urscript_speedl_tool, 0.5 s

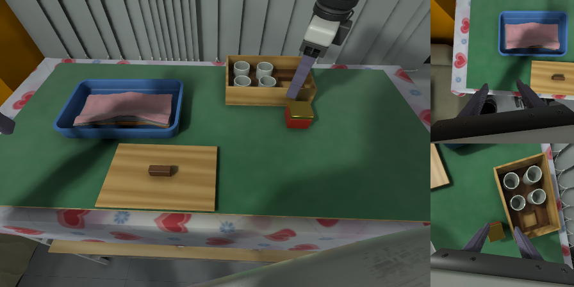R 205 335 438, -4 100 7, 46 -4 88, 69. L -387 258 223, -3 98 19, 99 0 16, 80. Base. Head -12 53. Camera 456, 0 80 60, 100 0 0

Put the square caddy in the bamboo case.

speedl(in_tool([-0.047, -0.024, -0.001, 0.08, -0.09, -0.64]), a=5) # right
rq_move(111) # right
speedl(in_tool([0.000, 0.000, 0.000, 0.00, 0.00, 0.00]), a=5) # left
rq_move(96) # left
set_base([0.000, 0.000, 0.000])
set_head([0.00, 0.00])
